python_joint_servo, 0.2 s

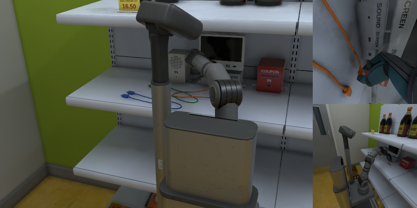R joints -8 13 28 81 -60 82 30, 495 80 33, -5 -68 -73, 100 -7 0, 4, tips 13 27 104, 13 52 105, 6 36 55. Torso joints 299. Base. Camera -855 -177 593, 83 37 -42, 39 -92 -4
arm.servo_j([-0.133, 0.220, 0.492, 1.420, -1.049, 1.433, 0.523])
arm.gripper.move(0.004)
arm.move_thumb(0.013, 0.027, 0.104)
arm.move_index(0.013, 0.052, 0.105)
arm.move_middle(0.006, 0.036, 0.055)
torso.move(0.299)
base.move(0.000, 0.000, 0.000)

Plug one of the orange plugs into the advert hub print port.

arm.servo_j([-0.137, 0.224, 0.492, 1.392, -1.049, 1.449, 0.503])
arm.gripper.move(0.000)
arm.move_thumb(0.014, 0.040, 0.100)
arm.move_index(0.015, 0.039, 0.101)
arm.move_middle(0.006, 0.036, 0.054)
